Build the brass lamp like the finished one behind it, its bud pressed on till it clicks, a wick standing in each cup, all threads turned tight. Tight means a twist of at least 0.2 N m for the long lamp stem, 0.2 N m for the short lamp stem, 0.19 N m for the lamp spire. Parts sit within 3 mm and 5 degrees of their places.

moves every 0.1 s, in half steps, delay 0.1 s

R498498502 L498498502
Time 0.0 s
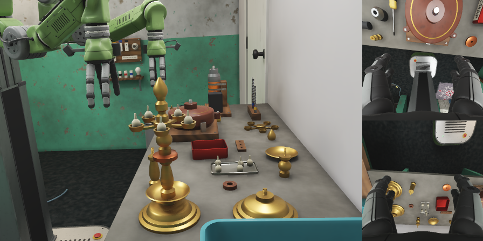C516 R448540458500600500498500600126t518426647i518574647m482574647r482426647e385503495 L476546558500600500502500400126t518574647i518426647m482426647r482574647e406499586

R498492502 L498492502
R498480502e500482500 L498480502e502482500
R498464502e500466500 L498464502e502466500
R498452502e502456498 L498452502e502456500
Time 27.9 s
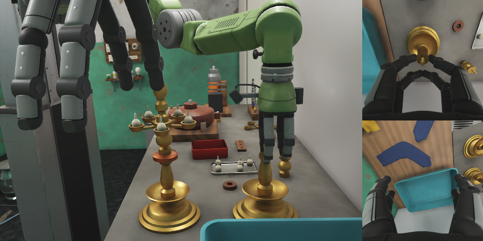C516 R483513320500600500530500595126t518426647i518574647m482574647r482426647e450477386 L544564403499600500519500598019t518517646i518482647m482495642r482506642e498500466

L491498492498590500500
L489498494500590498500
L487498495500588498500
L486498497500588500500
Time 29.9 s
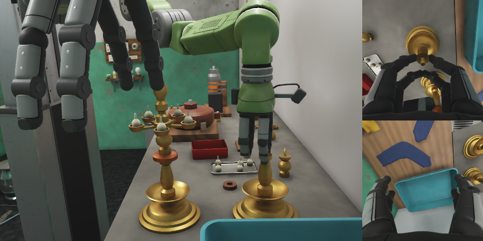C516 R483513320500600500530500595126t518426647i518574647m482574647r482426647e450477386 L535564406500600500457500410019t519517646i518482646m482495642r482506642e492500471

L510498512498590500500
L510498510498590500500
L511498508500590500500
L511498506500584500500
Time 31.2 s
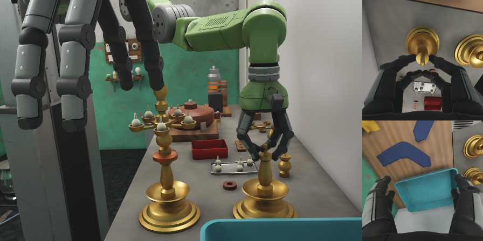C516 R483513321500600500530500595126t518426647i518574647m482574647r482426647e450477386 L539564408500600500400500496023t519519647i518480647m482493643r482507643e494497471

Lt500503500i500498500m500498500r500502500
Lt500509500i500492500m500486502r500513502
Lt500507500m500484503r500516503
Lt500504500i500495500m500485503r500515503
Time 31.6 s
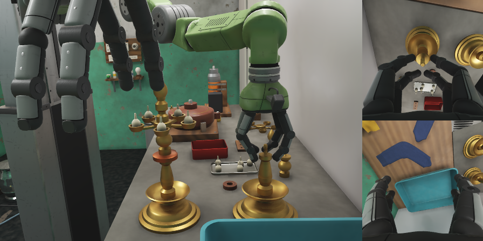C516 R483513320500600500530500595126t518426647i518574647m482574647r482426647e450477386 L539565408499600500400499496033t519525647i518476647m482486644r482514644e494497471

L497498504m500491502r500509502
Lm500495501r500505501
hold
L496498499500476500500m500498500
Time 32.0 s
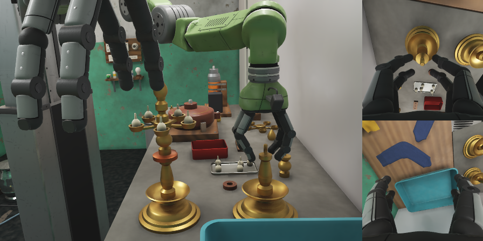C516 R483513320500600500530500595126t518426647i518574647m482574647r482426647e450477386 L539565408500600500400499496038t519527647i518472647m482475646r482525646e494497472

L493498493500432500500r500501500
L492498488500402500500
L492498488500392500500
L496500489500390500500
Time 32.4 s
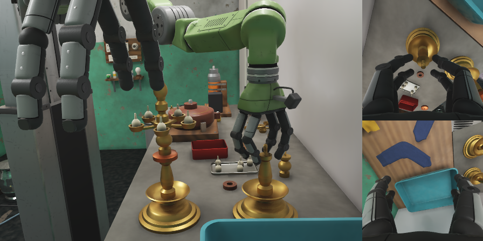C516 R483513320500600500530500595126t518426647i518574647m482574647r482426647e450477386 L538565406500600500416499445038t519527647i518472647m482473646r482526646e494498470

L502506492500392500500
L505508495500392500500t500495500i500506499m500505500r500496500
L507508497500390500500
L506506499500390500500t500495500i500506500r500496500
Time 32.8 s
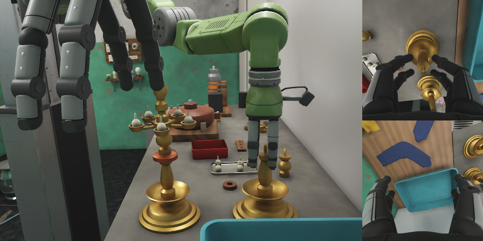C516 R483513320500600500530500595126t518426647i518574647m482574647r482426647e450477386 L539566404500600500484500401034t519525647i518475647m482475646r482525646e495499468

L502508500500392500500t500495500i500505500m500505500r500496500
L500508502500392500500i500504500m500505500r500496500
L499508504500390500500t500499500i500501500m500501500r500499500
L497508504500390500500t500495498i500507498m500506498r500494498
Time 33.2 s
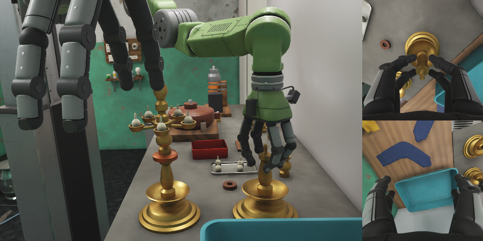C516 R483513320500600500530500595126t518426647i518574647m482574647r482426647e450477386 L539568404499600500561500421022t519519647i518480647m482481646r482520646e496500468

L498508502500390500500t500499500i500501500m500501500r500499500
L500508502500392500500t500496499i500505499m500505499r500495499
L499508504500392500500t500492497i500512496m500512496r500488496
L497508504500390500500t500501501i500499501m500499501r500500501
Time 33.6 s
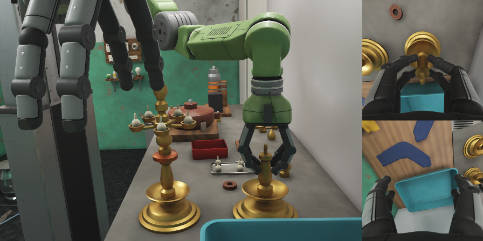C516 R483513320500600500530500595126t518426647i518574647m482574647r482426647e450477386 L539570404500600500600500491016t519516646i518484646m482484646r482517646e496501468

L498508502500390500500t500504501
L500506502500390500500
L499508504500390500500
L499508504500392500500
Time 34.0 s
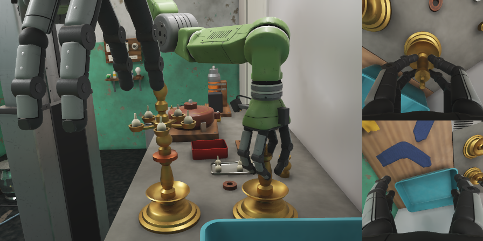C516 R483513320500600500530500595126t518426647i518574647m482574647r482426647e450477386 L539572404500600500574500567019t519518646i518483647m482483647r482517646e495502468

L498508502500392500500i500499500
L498508502500390500500
L498508502500390500500
L500506502500390500500
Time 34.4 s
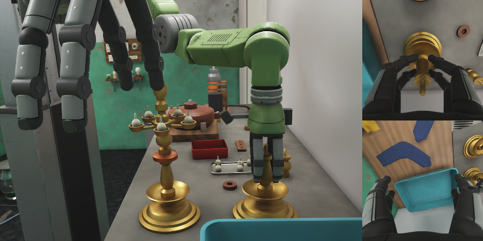C516 R483513320500600500530500595126t518426647i518574647m482574647r482426647e450477386 L539575404500600500501500600020t519518646i518482647m482482647r482518647e496503467

L499500504498390500500
L499498504498392500500t500496500i500506500m500505500r500495500
L497500504500392500500
L498498502500416500500t500496500m500505500r500495500
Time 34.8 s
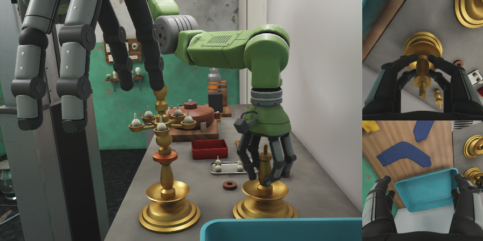C516 R483513320500600500530500595126t518426647i518574647m482574647r482426647e450477386 L539575404500600500427500569016t519516646i518484647m482484647r482516647e496504468

L497498504500458500500t500496500i500506500m500506500r500495500
Lt500496500i500506500m500505500r500495500
Lt500496501i500506500m500506500r500495500
Lt500496500i500507499m500503499r500494499
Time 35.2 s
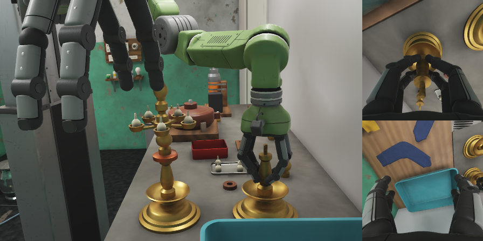C516 R483513320500600500530500595126t518426647i518574647m482574647r482426647e450477386 L539575404500600500411500545005t519511646i518490647m482490647r482511647e496504467

L499498504500504500500t500495500m500500499r500494499
L500498502500538500500t500497499i500506498m500505498r500496498
L500498502498580500500t500492496i500514493m500514494r500488494
L500498502498602500500t500489494i500520490m500519492r500483491
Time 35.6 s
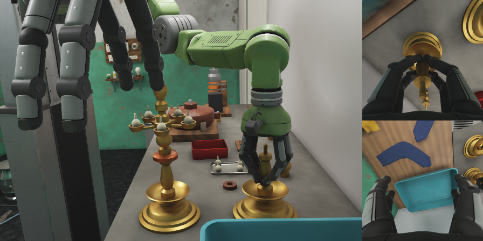C516 R483513320500600500530500595126t518426647i518574647m482574647r482426647e450477386 L539575404500600500422500562000t519508647i518492648m482492646r482508647e496503467

L497496504500608500500t500488494i500521489m500520491r500481491
L497496504500610500500t499487494i500522488m500520490r500479490
L497496504500610500500t499486493i500524486m500522488r500478488
L497496504500610500500
